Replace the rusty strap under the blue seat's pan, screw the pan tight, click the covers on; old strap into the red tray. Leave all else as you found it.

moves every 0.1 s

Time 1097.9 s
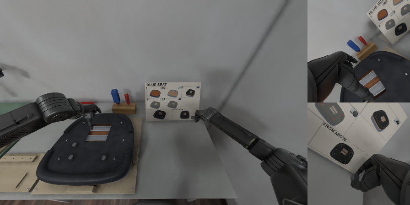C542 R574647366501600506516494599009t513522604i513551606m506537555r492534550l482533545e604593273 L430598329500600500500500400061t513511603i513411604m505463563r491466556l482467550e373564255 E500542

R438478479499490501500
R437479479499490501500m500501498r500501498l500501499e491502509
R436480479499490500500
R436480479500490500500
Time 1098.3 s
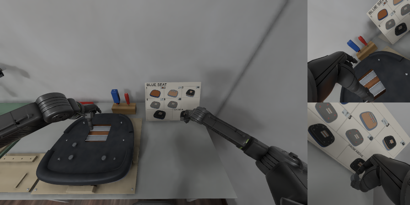C542 R552640359501600505505494600009t513522604i513551606m506537553r492535548l482534544e602594275 L430598329500600500500500400061t513511603i513411604m505463563r491466556l482467550e373564255 E500542

R436480479500489500500
R436479479500489501500
R436479479500490501500
R436479479499490501500e474498524
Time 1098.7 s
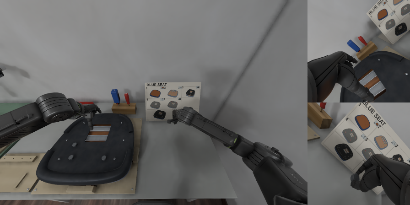C542 R530633352500600506492494600010t513522604i513551606m506538553r492535548l482534544e595597280 L430598329500600500500500400061t513511603i513411604m505463563r491466556l482467550e373564255 E500542

R442480480499491500500e477487528
R451483483500492500500e482479528
R465488487500494500500e487480522
hold
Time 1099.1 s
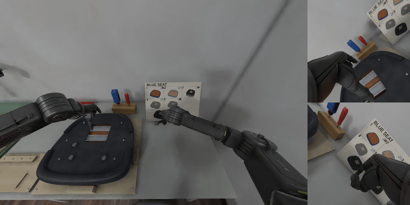C542 R514628347500600506484494598010t513522604i513551606m506538553r492535548l482534544e588592289 L430598328500600500500500400061t513511603i513411604m505463563r491466556l482467550e373564255 E500542

hold
hold
hold
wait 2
R500499499
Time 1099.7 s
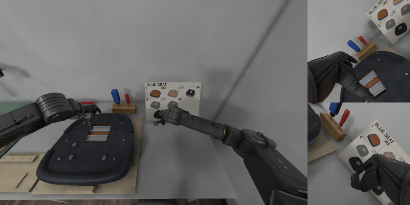C542 R513627347499600505483495598010t513522604i513551606m506538553r492535548l482534544e588590291 L430598328500600500500500400061t513511603i513411604m505463563r491466556l482467550e373564255 E500542

B500502500
B501509500
B503519500
B505529500
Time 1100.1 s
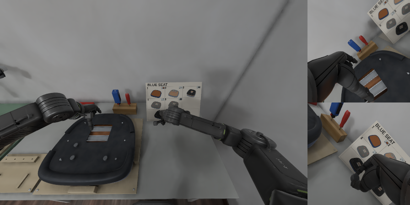C542 R513627347499600505483494598010t513522604i513551606m506538553r492535548l482534544e584591291 L429598329500600500500500400061t513511603i513411604m505463563r491466556l482467550e370564256 E500542

B507538500
B508546500
B508552500
B509557500
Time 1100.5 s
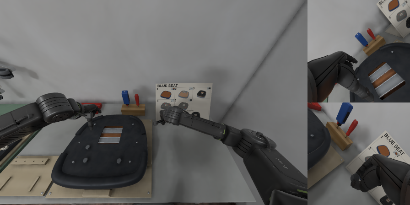C542 R513627347499600505483495598010t513522604i513551606m506538553r492535548l482534544e587590290 L430598328500600500500500400061t513511603i513411604m505463563r491466556l482467550e373564255 E500542

B509560500
B510562500
B510561500
B510559500
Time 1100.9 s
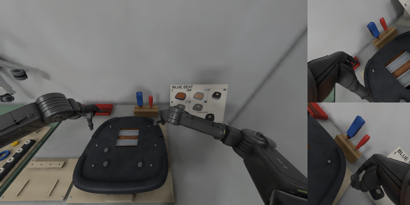C542 R513627347499600505483495598010t513522604i513551606m506538553r492535548l482534544e588591291 L430598329500600500500500400061t513511603i513411604m505463563r491466556l482467550e373564255 E500542

B509556500
B508551499
B507543499
B505535500
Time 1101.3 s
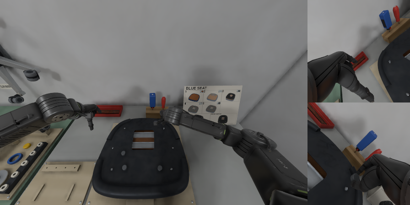C542 R514627347499600505483495598010t513522604i513551606m506538553r492535548l482534544e589590290 L430599328501600500500500400061t513511603i513411604m505463563r491466556l482467550e374564255 E500542

B504526501
B503517500
hold
hold
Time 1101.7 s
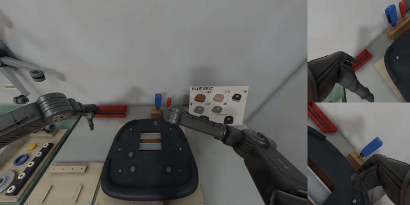C542 R514627347499600505483495598010t513522604i513551606m506538553r492535548l482534544e589590290 L431599328501600500500500400061t513511603i513411604m505463563r491466556l482467550e374564255 E500542

hold
hold
hold
hold
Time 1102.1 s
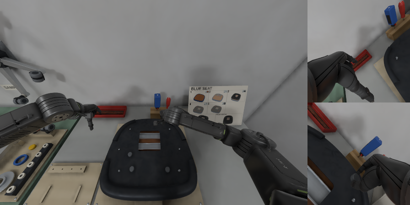C542 R513627347499600505483495598010t513522604i513551606m506538553r492535548l482534544e587591291 L430598329500600500500500400061t513511603i513411604m505463563r491466556l482467550e373564255 E500542

hold
hold
hold
R501508499e501498501
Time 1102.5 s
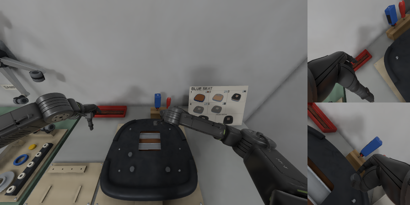C542 R513627347499600505483495598010t513522604i513551606m506538553r492535548l482534544e587591291 L430598328500600500500500400061t513511603i513411604m505463563r491466556l482467550e373564255 E500542

R500517499e501497501
R500523499
R501523499
R501520498
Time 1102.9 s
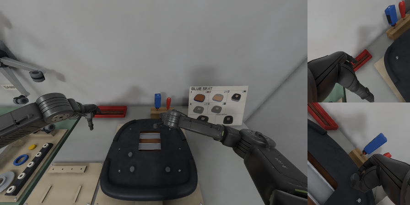C542 R513634347499600505483495598010t513522604i513551606m506538553r492535548l482534544e587591290 L430599328500600500500500400061t513511603i513411604m505463563r491466556l482467550e373564255 E500542

R501515498
R501510498
hold
hold
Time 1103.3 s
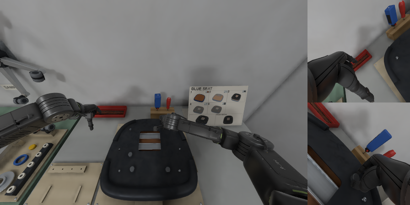C542 R513638347499600505483495598010t513522604i513551606m506538553r492535548l482534544e587593289 L430599328500600500500500400061t513511603i513411604m505463563r491466556l482467550e373564255 E500542

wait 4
R502499499
hold
hold
hold
Rt500510498i501490497r500501499l500501499
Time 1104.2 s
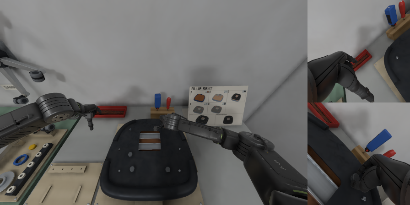C542 R513638347499600505483495598010t513522604i513551606m506538553r492535548l482534544e587593289 L430599328500600500500500400061t513511603i513411604m505463563r491466556l482467550e373564255 E500542

Rt500503499i500497499r500501500l500501500
Rt500499500i500501500r500499500l500499500
Rt500499500i500501500r500499500l500499501
Rt500498500i500502500
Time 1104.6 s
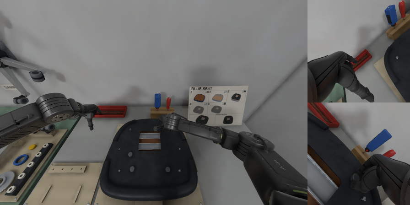C542 R513638347499600505483495598012t513521605i513553606m506538553r492534548l482534543e587593289 L430599328500600500500500400061t513511603i513411604m505463563r491466556l482467550e373564255 E500542

Rt501498500i500502500
Rt501495500i500507500m500500501r500500501
Rt500490500i500512500m500498503r500500503l501499502
Rt500486500i500516499m500498506r500500506l501499504
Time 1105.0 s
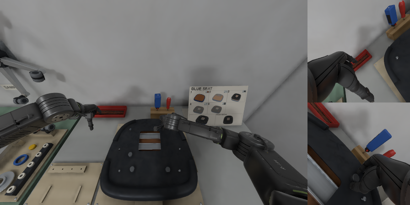C542 R513638347499600505483495598020t513516605i513560606m506537554r492534549l482534544e587593289 L430599328500600500500500400061t513511603i513411604m505463563r491466556l482467550e373564255 E500542

Rt500483500i500517499m500499506
Rt500484500i500516500m499500505
Rt500490500m499501504r500500502l500500501
Rt500497500i500505500r500500502l500500501
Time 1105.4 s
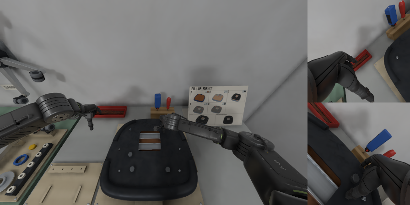C542 R513638347499600505483495598048t513497605i513580606m505536561r492534554l482533548e587593289 L430599328500600500500500400061t513511603i513411604m505463563r491466556l482467550e373564255 E500542

Rl500500501
Rl500500502
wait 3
R501499499
hold
R501497499
R501488499
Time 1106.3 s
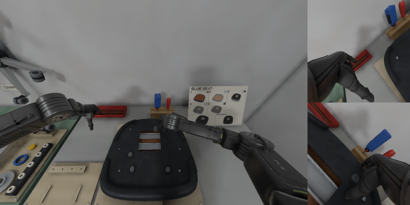C542 R513638347499600505483495598048t513498605i513581606m505537562r492534555l482533550e587593289 L430599328500600500500500400061t513511603i513411604m505463563r491466556l482467550e373564255 E500542

R501477500e502488506
R501467501e504480510
R502462504e504470514
R503457512501501500500e504458518
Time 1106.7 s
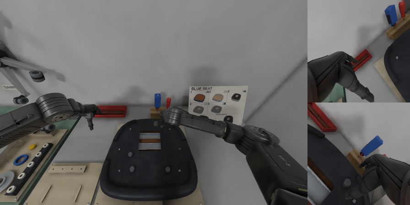C542 R514627348499600506483494598048t513498605i513581606m505537562r492534555l482533550e589587292 L430599328500600500500500400061t513511603i513411604m505463563r491466556l482467550e373564255 E500542

R505454522502502500500e503450519
R507453533502504501500e497454518
R509453541503505501500
R510453545503505501500
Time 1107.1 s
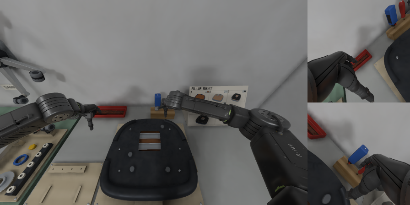C542 R515613358499600508487492599048t513498605i513581606m505537562r492534555l482533550e588572298 L430598328500600500500500400061t513511603i513411604m505463563r491466556l482467550e373564255 E500542

R510455544503505500500
R509460538503504500500
R507468530503503500500
R505480519
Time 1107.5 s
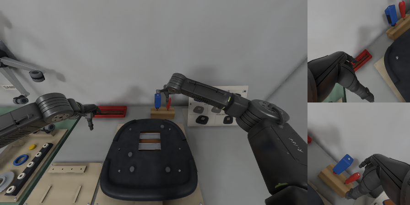C542 R519598373499599511492489599048t513498605i513581606m505537562r492534555l482533550e585565301 L430598328500600500500500400061t513511603i513411604m505463563r491466556l482467550e373564255 E500542

hold
hold
hold
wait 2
Rt500499500i501501500m500500504r500499501
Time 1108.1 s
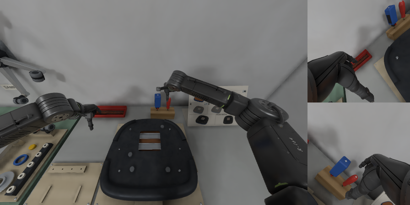C542 R519597374499599512492488599048t513498605i513581606m505537562r492534555l482533550e584564302 L430598328500600500500500400061t513511603i513411604m505463563r491466556l482467550e373564255 E500542

Rt500497500i502504500m500503518r500498510l501499503
Rt500494499i504507499m499521536r498510534l501500521
Rt500493498i504507498m498541537r497534545l498520539
Ri503504499m498549525r497555535l493549534
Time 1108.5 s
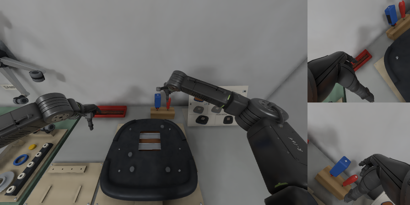C542 R519597374499599512492488599070t513492604i517586605m503563602r489550596l482539581e584564302 L430598328500600500500500400061t513511603i513411604m505463563r491466556l482467550e373564255 E500542

Rm500535508r499543516l493551517
Rm500518501r501527501l496536498
Rr501511498l500514495
Rl500506496
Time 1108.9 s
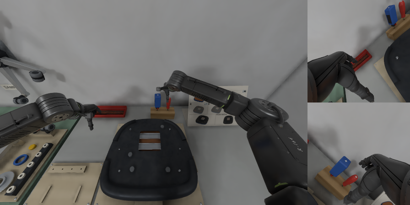C542 R519597374499599512492488599081t513490603i518589604m503589606r490588603l477584588e584564302 L430598328500600500500500400061t513511603i513411604m505463563r491466556l482467550e373564255 E500542

hold
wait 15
Rl500502499
Rt500503501i500499500m500499499r500498500l500498501
R495502506499500500500t500510501i500494501m500494499r500493500l500496502
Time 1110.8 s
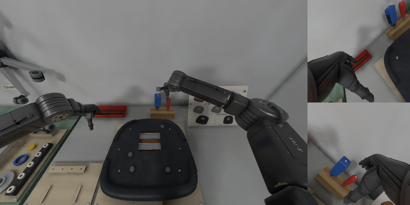C542 R519597374499599512492488599081t513491603i517588604m503589605r490589602l476585587e584564302 L430598328500600500500500400061t513511603i513411604m505463563r491466556l482467550e373564255 E500542

R487506517497500500500t500509502i500493501m500494500l500496502
R476511529495500500500t500509501i500496501m500499500r500494500l500497501
R469516539494499500500t500503500i500497500m500497500r500498500l500501500e443497517
R470523537495499500500t500501500i500499500m500499500r500496500l500499501
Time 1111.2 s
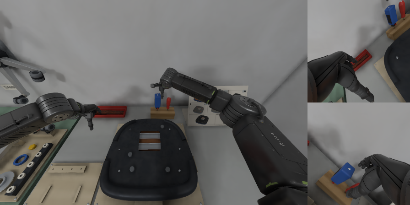C542 R511602385499600505492495600070t513501605i517582605m503584605r490582602l476583588e572564306 L430598328500600500500500400061t513511603i513411604m505463563r491466556l482467550e373564255 E500542

R477530528497499500500t500504500i500496500m500497500l500498501
R487535516t499500500m500497500l500501500
R495537506500500501500t500502500i500499500m500499500l500498501
R499537502t500498500i500499500m500497500
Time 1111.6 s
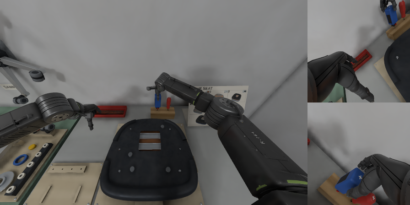C542 R506614390499600502491498600066t513502605i517579605m503581605r490579602l476582589e559567308 L430598328500600500500500400061t513511603i513411604m505463563r491466556l482467550e373563255 E500542

R500534500
R500526499
hold
hold
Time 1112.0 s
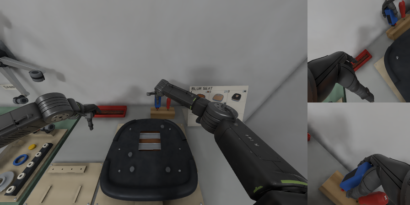C542 R506622391499600503491497600066t513500605i517578605m503579605r490579602l476580590e557572307 L430598328500600500500500400061t513511603i513411604m505463563r491466556l482467550e373563255 E500542

hold
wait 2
Rm500499500r500498500l500499500
Rt500504500i500496500m500495500r500495500l501496502
Rr500495500
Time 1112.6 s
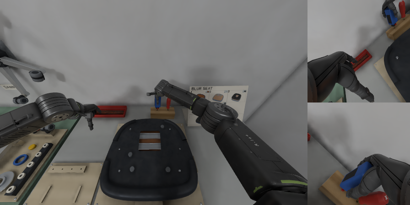C542 R506622391499600503491497600062t513502605i517576605m503577605r490576602l477577591e557572307 L430598328500600500500500400061t513511603i513411604m505463563r491466556l482467550e373563255 E500542

Rt500504500i500496500m500495500r500495500l500493501
Rt500504500i500496500m500495500r500495500l500493501
Rt500504500i500496500m500495500r500495500
Rt500504500i500496500m500495500r500495500l500495500
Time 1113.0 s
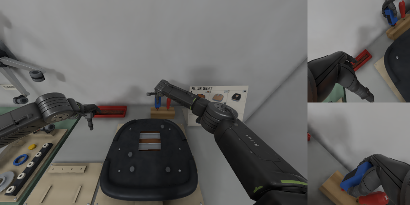C542 R506622391499600503491497600052t513506605i517572605m503571605r490570602l477570592e557572307 L430598328500600500500500400061t513511603i513411604m505463563r491466556l482467550e373563255 E500542

Rt500504500i500495500m500495500r500495500l500496500
Rt500504500i500495500m500495500r500495500l500496500
Rt500504500i500495500m500495500r500495500l500496500
Rt500504500i500495500m500495500r500495500l500496500
